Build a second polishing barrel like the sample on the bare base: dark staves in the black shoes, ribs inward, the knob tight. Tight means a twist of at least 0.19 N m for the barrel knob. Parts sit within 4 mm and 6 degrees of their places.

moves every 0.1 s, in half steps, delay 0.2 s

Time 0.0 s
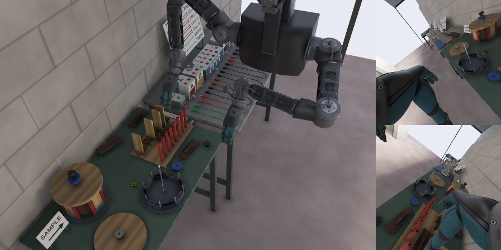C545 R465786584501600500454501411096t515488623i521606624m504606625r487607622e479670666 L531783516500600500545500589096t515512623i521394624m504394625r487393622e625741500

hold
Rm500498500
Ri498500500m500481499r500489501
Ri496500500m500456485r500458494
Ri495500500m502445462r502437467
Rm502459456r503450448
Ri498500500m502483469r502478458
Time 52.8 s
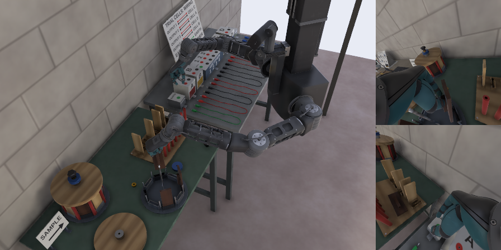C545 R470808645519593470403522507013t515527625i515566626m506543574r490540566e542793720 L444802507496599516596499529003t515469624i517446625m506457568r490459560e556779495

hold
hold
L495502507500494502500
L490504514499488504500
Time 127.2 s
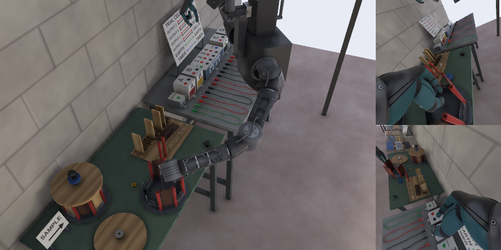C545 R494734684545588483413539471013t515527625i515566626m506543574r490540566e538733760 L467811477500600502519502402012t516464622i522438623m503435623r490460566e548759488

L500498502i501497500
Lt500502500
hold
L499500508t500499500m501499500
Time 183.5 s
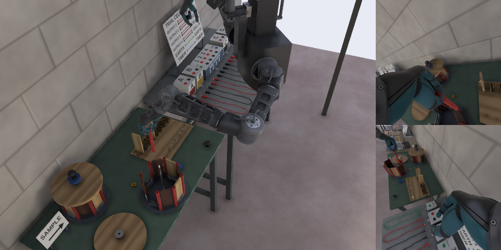C545 R494734684545588483413539471013t515527625i515566626m506543574r490540566e538733760 L441772513500600500596500526006t517461622i522440623m503440622r490460566e547746487

L471458387498474500500
L472472389498476500500
L475500401498480500500
L480530416498486502500
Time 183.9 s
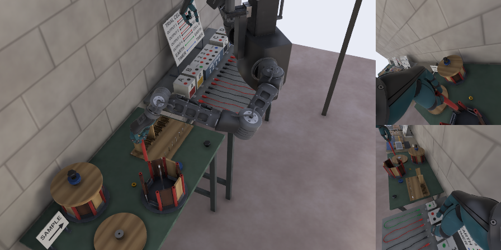C545 R494734684545588483413539471013t515527625i515566626m506543574r490540566e538733760 L436762490501600500590499544006t517461622i522440623m503440622r490460566e544741488

L485572440498490502500
L490602457500492500500e506530497
L494618475500494500500e509532495
Re500500500 L496616484498496500500
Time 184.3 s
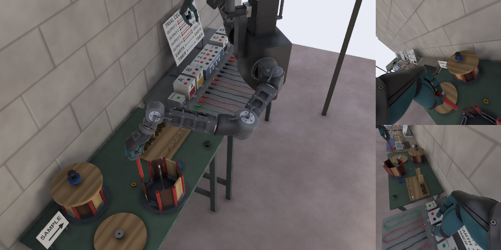C545 R494734684545588483413539471013t515527625i515566626m506543574r490540566e538733760 L432770474501600500585500552006t517461622i522440623m503440622r490460566e541742490

L499600494
L500578498500498502500
L500552500
L500530498
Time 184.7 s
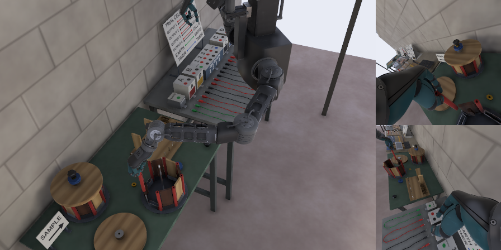C545 R494734684545588483413539471013t515527625i515566626m506543574r490540566e538734760 L431792471501600499584500554006t517461622i522440623m503440622r490460566e542749489

L500512500
L500506500
hold
hold
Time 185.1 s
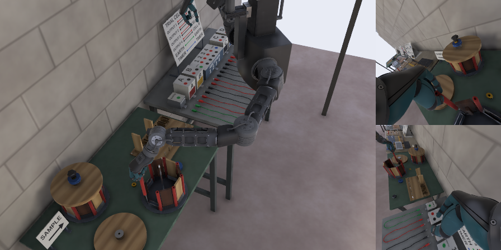C545 R494734684545588483413539471013t515527625i515566626m506543574r490540566e538734760 L431798471500600500584500554006t517461622i522440623m503440622r490460566e543752489

hold
L501502504
L501504506
L503506506502500500500
L503506504
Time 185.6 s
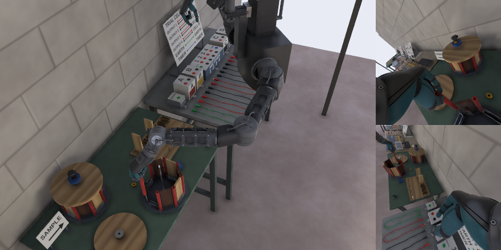C545 R494734684545588483413539471013t515527625i515566626m506543574r490540566e538734760 L431798472500600500584500554006t517461622i522440623m503440622r490460566e543752489

L500508502
L500510500
L500512500
L500512500
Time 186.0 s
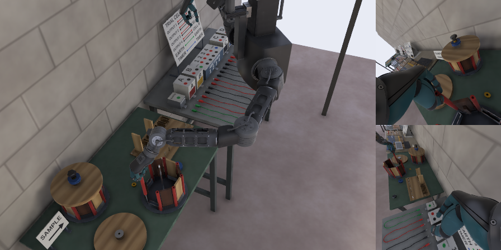C545 R494734684545588483413539471013t515527625i515566626m506543574r490540566e538734760 L432800472500600500584500554006t517461622i522440623m503440622r490460566e543752489

L500514500
L500514500
hold
hold
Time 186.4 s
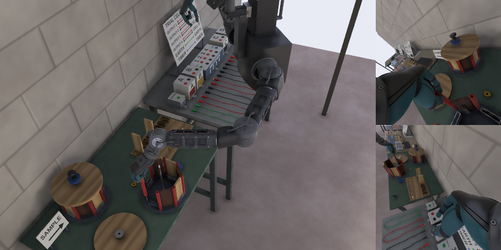C545 R494734684545588483413539471013t515527625i515566626m506543574r490540566e538734760 L432802472500600500584499554006t517461622i522440623m503440622r490460566e543753489

hold
L500510500
L500522500
L500538500
L500548500
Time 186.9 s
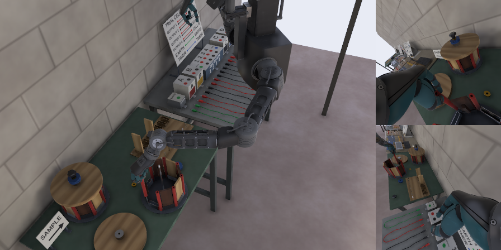C545 R494734684545588483413539471013t515527625i515566626m506543574r490540566e538734760 L432804472500600500584500554006t517461622i522440623m503440622r490460566e543754489

L500558500
L500558500
L500550500
L500536500
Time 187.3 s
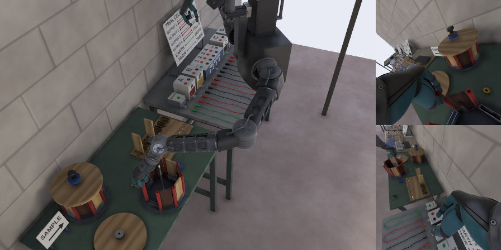C545 R494734684545588483413539471013t515527625i515566626m506543574r490540566e538734760 L432813472500600500584499554006t517461622i522440623m503440622r490460566e543758490

L500518498
hold
L500500500
hold
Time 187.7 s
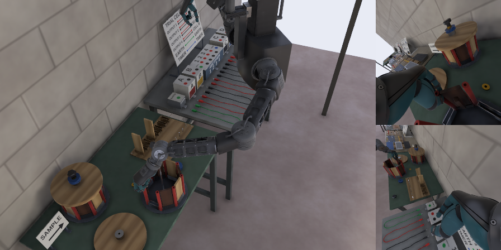C545 R494734684545588483413539471013t515527625i515566626m506543574r490540566e538734760 L432821472500600500584499554006t517461622i522440623m503440622r490460566e542761491

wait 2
Lt500496498i500502499m500502499
L500496500t499500500i500501500m500501500
L500474500t500502500i500498500m500498500
L499452504t500503500i500497500m500497500
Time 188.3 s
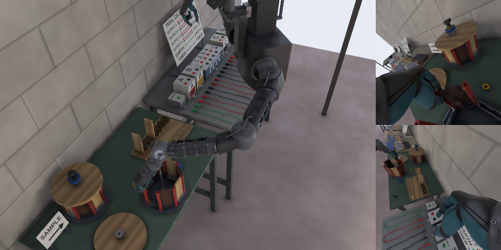C545 R494734684545588483413539471013t515527625i515566626m506543574r490540566e538734760 L432821472500600500584500554006t517461622i522440623m503440622r490460566e542761491

L493444523500496500500m500497500
L487454552500494500500
L478472588502488500500t500506501i501499501m501499501e474490514
L476486602500484500500t499507501i501498501m502498502e463496522
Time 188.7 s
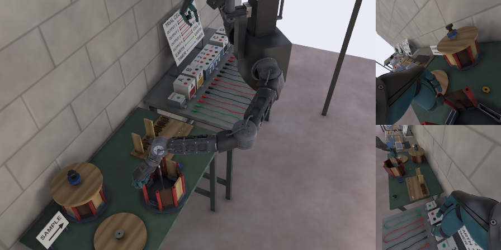C545 R494734684545588483413539471013t515527625i515566626m506543574r490540566e538734760 L431813474500600500583500555012t516464622i522437623m503437622r490460566e543758490

L482496573500488500500t499507501i501498501m502497502e472496516
Lt499505501i501498501m502497502
hold
Li500499501
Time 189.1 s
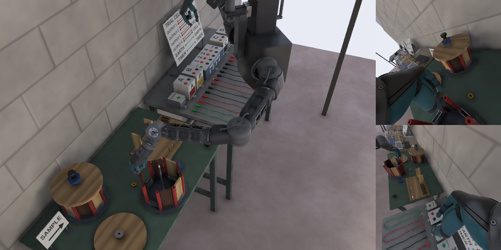C545 R494734684545588483413539471013t515527625i515566626m506543574r490540566e539733760 L427809491500600501578500562021t516471623i523435624m505435624r490460566e537757493

Li500499500
hold
L494500527500494498500t500497500i500502500m500501500
L483498575500484498500t500493499i500504499m500503499r500499498
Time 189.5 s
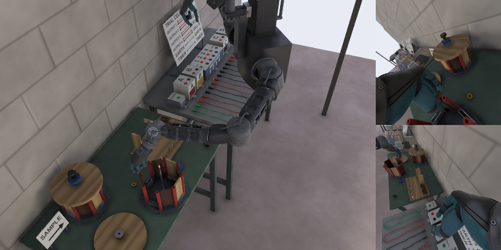C545 R494734684545588483413539471013t515527625i515566626m506543574r490540566e538733760 L427809491500600501578500562025t515474624i524433626m506433625r490460566e537757493

L473498617498476500500t500498500i500501500m500501500r500499500
L470498630498472500500t500495499i500502499m500503499r500500499
L472498625498472500500t500503501i500499501m500500501r500500501e431502567
L472496625500472500500e428498577
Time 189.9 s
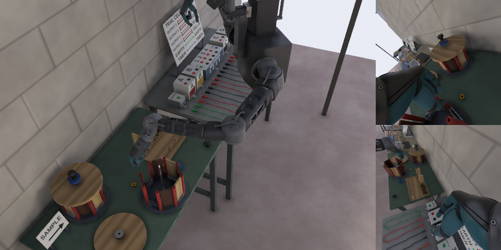C545 R494734684545588483413539471013t515527625i515566626m506543574r490540566e538733760 L424809504500600501572500570019t515469624i524436625m506435625r490459565e531758498

L470496626500472500500t500503501e428500589
L470498628500474498500e433500599
L473504619498480498500e440502602
L477512604498484500500e453502594
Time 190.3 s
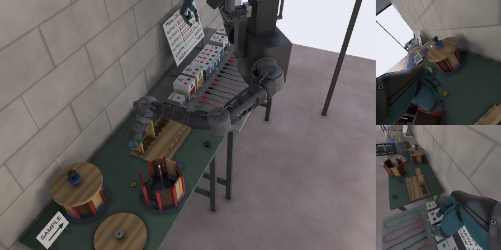C545 R494734684545588483413539471013t515527625i515566626m506543574r490540566e538733760 L418808529500600500556500583022t515471625i524435626m506435626r490459566e517758513

L485530577500490500500
L492548544500494500500
L496556515
L498548502
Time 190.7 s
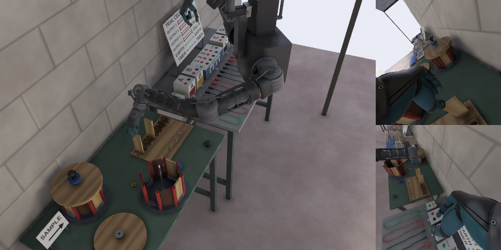C545 R494734684545588484413539471013t515527625i515566626m506543574r490540566e538733760 L413811551500600500546500589022t515472625i524435626m506435626r490459566e507759532

L500530500
L500514500
hold
hold
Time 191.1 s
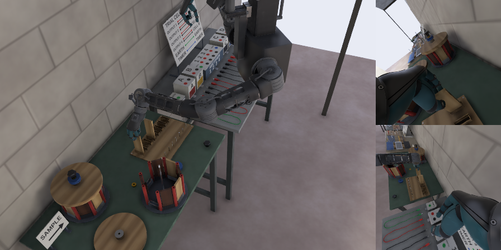C545 R494734684545588483413539471013t515527625i515566626m506543574r490540566e538733760 L413820553500600499545501589022t515472625i524435626m506435626r490459566e506763536

hold
Lt500492499i498502500m499505498
Lt501488497i498505499
Lt501488497i499505499m499505498
Lt502489497i500505499m499505498
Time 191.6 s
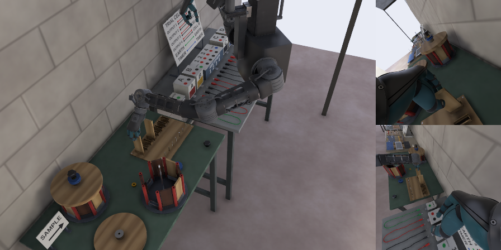C545 R494734684545588483413539471013t515527625i515566626m506543574r490540566e538733760 L413821553500600499545501589016t515468624i522436626m506438625r490459566e506764536

Lt502490496i500505498
Lt501489496m499505498
Li499505499
Li499505499
Lt502490496
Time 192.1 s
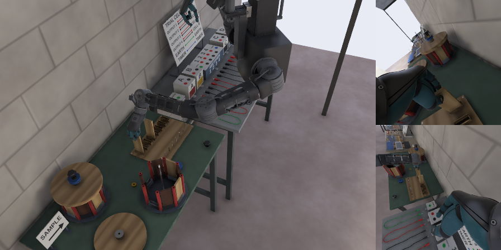C545 R494734684545588483413539471013t515527625i515566626m506543574r490540566e538733760 L413821553500600499545501589005t516460622i522440625m504440624r490459566e506764536

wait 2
L500474500
L500446498
L502420488
L506410475e503460467
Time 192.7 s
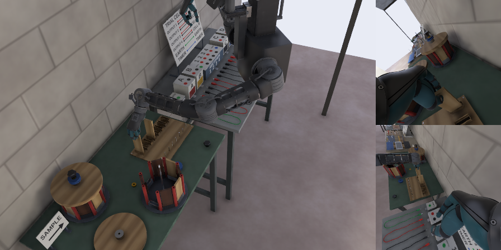C545 R494734684545588483413539471013t515527625i515566626m506543574r490540566e538733760 L413818553500600499545501589005t516459622i522440625m504440624r490459566e506763536

L515406449e513456448
L522408426e521456434
L527416407
L530420403
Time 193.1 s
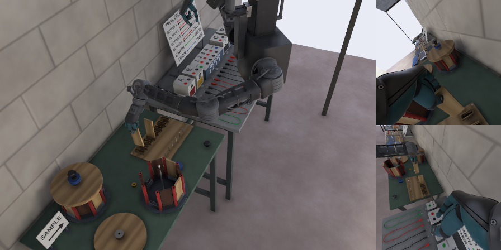C545 R494734684545588483413539471013t515527625i515566626m506543574r490540566e538733760 L414802548500600499545501589004t517459622i522439625m504441624r490459566e507756529

L532428398
L533436394500502498500
L534444388e549476436
L534448386e552472440
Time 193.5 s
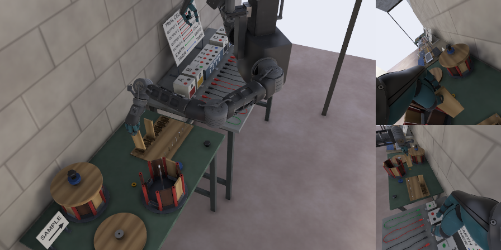C545 R494734684545588483413539471013t515527625i515566626m506543574r490540566e538733760 L420786528500600499545501589004t517459622i522439625m504441624r490459566e515749514

L533456382
L535464382
L537478379500502500500
L537488377
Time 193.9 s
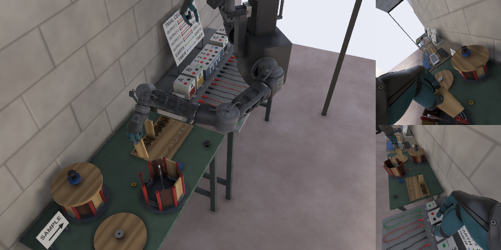C545 R494734684545588483413539471013t515527625i515566626m506543574r490540566e539733760 L428774502501600499546500589004t517459622i522439625m504441624r490459566e525744502

L535502380
L534516388e546500467
L526532415
L516540445
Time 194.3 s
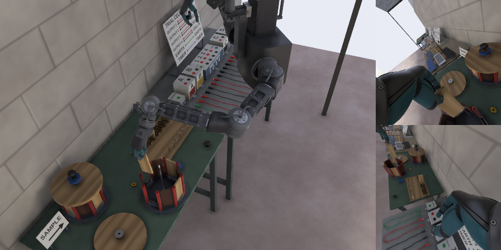C545 R494734684545588483413539471013t515527625i515566626m506543574r490540566e539733760 L436773478501600500547500588004t517459622i522439625m504441624r490459566e535744493

L507538477
L503526492
L500514500
hold
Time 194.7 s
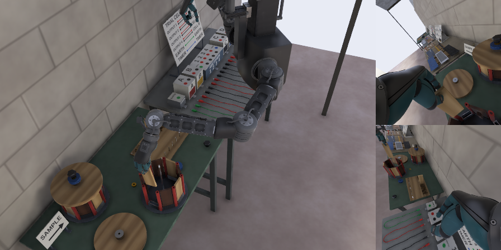C545 R494734684545588483413539471013t515527625i515566626m506543574r490540566e538734760 L439780468501600499547500588004t517459622i522439625m504441624r490459566e541746490

hold
hold
L500502502496506503500
L501504504491512507500
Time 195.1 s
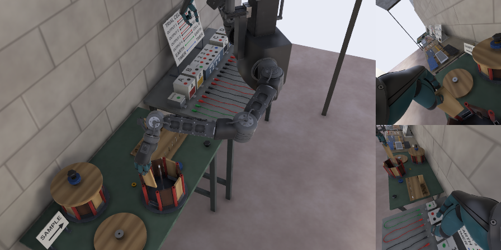C545 R494734684545588483413539471013t515527625i515566626m506543574r490540566e538734760 L439781468501600499547500588004t517459622i522439625m504441624r490459566e541747490

L503506506487516510500
L505508505489516508500
L503516504493512505500
L500526500498504502500
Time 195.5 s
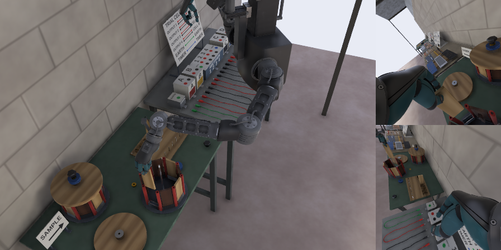C545 R494734684545588483413539471013t515527625i515566626m506543574r490540566e538734760 L439782468496600493554508584004t517459622i522439625m504441624r490459566e545748488

L495542497504500497500
L491556491507500491500
L484572490508500489500
L482586488508500487500
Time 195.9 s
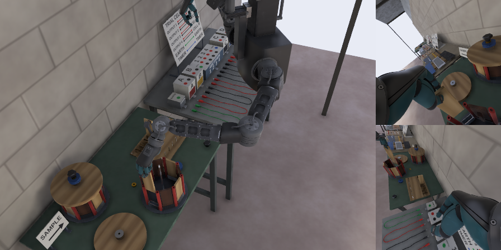C545 R494734684545588483413539471013t515527625i515566626m506543574r490540566e538734760 L439788468496600493557509582004t517459622i522439625m504441624r490459566e547750487

L484586488508500487500e463518524
L486578488508498489500
L488554490505498493500
L493538495503500495500
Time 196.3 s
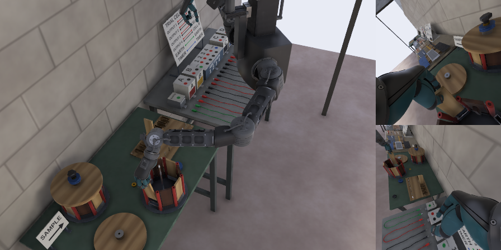C545 R494734684545588483413539471013t515527625i515566626m506543574r490540566e538734760 L436805466505600499557498582004t517459622i522439625m504441624r490459566e540755491

L498520498
L500512498
L500510498
L500510500
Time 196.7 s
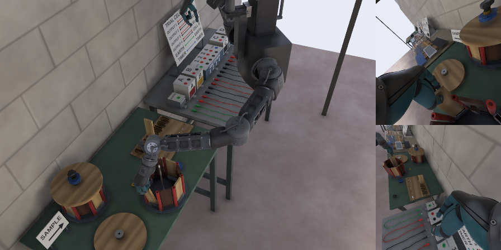C545 R494734684545588483413539471013t515527625i515566626m506543574r490540566e538733760 L435812465508600502556494582004t517459622i522439625m504441624r490459566e536757494

L500510500
L498508500
L496506503
L495502505
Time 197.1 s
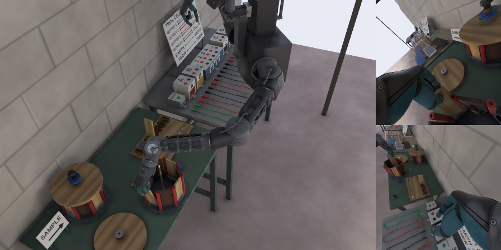C545 R494734684545588483413539471013t515527625i515566626m506543574r490540566e538733760 L435814465508600501557495582004t517459622i522439625m504441624r490459566e536758494

L500502502501500504500
L508502501501500508500
L519504503496500513500
L522508511492500517500
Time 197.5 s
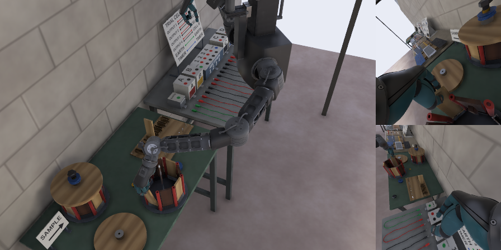C545 R494734684545588483413539471013t515527625i515566626m506543574r490540566e538733760 L434815465507600501557495582004t517459622i522439625m504441624r490459566e536758495

L523516517486500516500
L521524519486500512500
L512526514489500506500
L505524505496500503500
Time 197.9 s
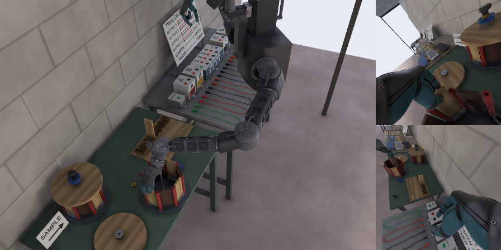C545 R494734684545588483413539471013t515527625i515566626m506543574r490540566e538733760 L438817467496600494557507582004t517459622i522439625m504441624r490459566e545760490

L500514500
hold
hold
Lt501493498i500504499m500503499
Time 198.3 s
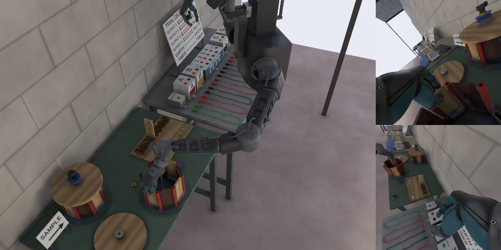C545 R494734684545588483413539471013t515527625i515566626m506543574r490540566e538733760 L439821468494599491557511582004t517459622i522439625m504441624r490459566e547762489

L500496500t500498499i500501499m500501499
L500472500t500501500i500499500m500499500
L498444502t500503500i500497500m500497500e501478494
L490420518m500497500e493466495
L479418539t500502500
L462440574502498498500t499505501m501499501
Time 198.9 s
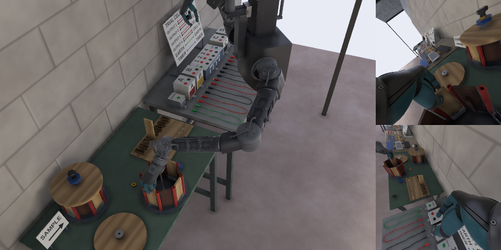C545 R494734684545588483413539471013t515527625i515566626m506543574r490540566e538733760 L439816469494599491557511582008t517461622i522437625m503439624r490459566e547760488

L448468603t499507502i501499500m502499501
L443490621502496498500t499507502m502498501
L447500625502496498500t499505501i501499500
L456506628504494497500i501500500e431502556
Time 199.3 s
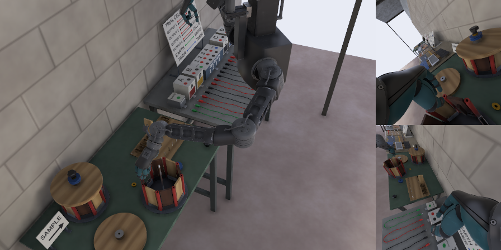C545 R494734684545588483413539471013t515527625i515566626m506543574r490540566e538733760 L433804482494600492556510582015t516466623i522435625m504437624r490459566e540756492

L464508630504494497500t500502500
L471508634504494497500
L479510634504496497500
L487508635504496497500e447504566
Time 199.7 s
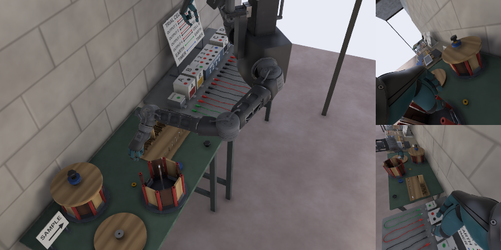C545 R494734684545588483413539471013t515527625i515566626m506543574r490540566e538733760 L423804508496600494553507585021t515471624i523435625m506435625r490459566e525757503

L493508634504494497500
L499506635504494497500
L505508635504494497500
L516508635504496497500e464506572
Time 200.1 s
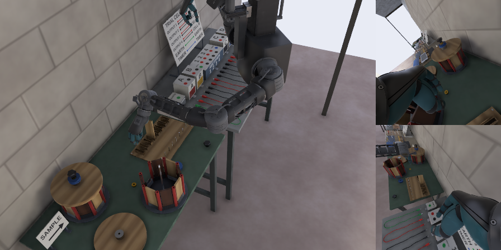C545 R494734684545588483413539471013t515527625i515566626m506543574r490540566e538733760 L420806535498600496550504587021t515471624i524435625m506435625r490459566e515759517

L523510632504496497500
L528514621
L528526607502498498500
L519542572
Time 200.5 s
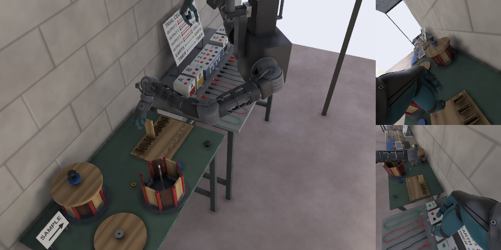C545 R494734684545588483413539471013t515527625i515566626m506543574r490540566e538733760 L422807563499600499547502589021t515471624i524435625m506435625r490459566e508761531

L510554539
L504554512
L502542502e501512506
L500524500
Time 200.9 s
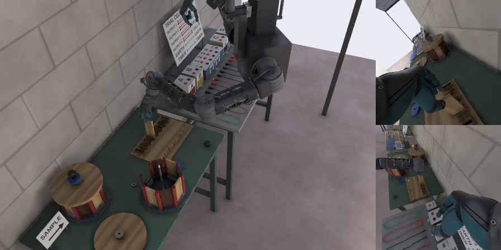C545 R494734684545588483413539471013t515527625i515566626m506543574r490540566e538733760 L426815579500600499546501589021t515471624i523435625m506435625r490459566e506766541

hold
hold
L500500498
hold
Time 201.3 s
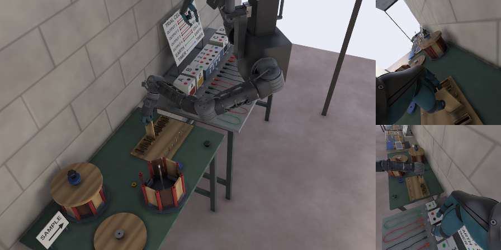C545 R494734684545588483413539471013t515527625i515566626m506543574r490540566e538733760 L426821580500600499546501589021t515471624i523435625m506435625r490459566e506768542

hold
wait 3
Lt499496501i498503500m499505498
Lt501490498i498505499
Lt501488497i499505499m499505498
